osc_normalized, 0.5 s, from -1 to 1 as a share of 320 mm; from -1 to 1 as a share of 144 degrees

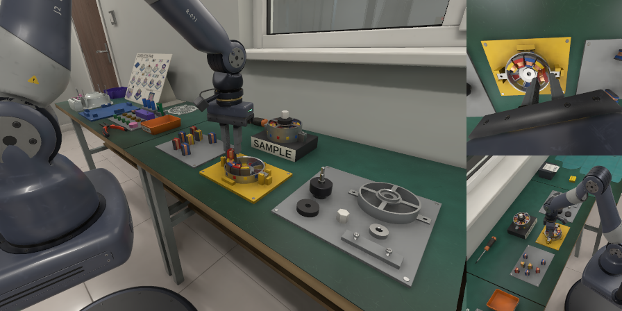R 458 40 74, 0 0 -100, -47 88 0, 23. Base. Camera 174 -464 343, 44 78 -45, 85 -52 -6

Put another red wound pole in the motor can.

[-0.001, 0.000, -0.060, 0.000, 0.000, 0.000, 1.00, 0.000, 0.000, 0.000]
